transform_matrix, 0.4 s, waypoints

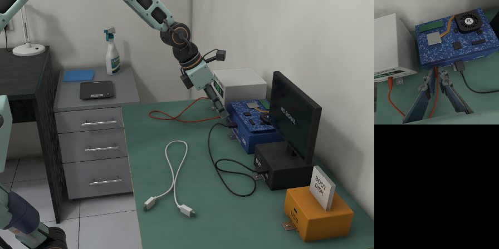R 693 63 58, 50 -5 -86, -7 -100 1, 10. Base. Camera 271 -929 587, 26 84 -47, 96 -30 1
matrix: 0.861 -0.072 0.503 0.693 -0.055 -0.997 -0.049 0.063 0.505 0.015 -0.863 0.058; gripper: 0.010
base: 0.000 0.000 0.000

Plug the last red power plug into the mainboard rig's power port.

matrix: 0.892 -0.086 0.444 0.700 -0.082 -0.996 -0.027 0.062 0.445 -0.012 -0.896 0.059; gripper: 0.000
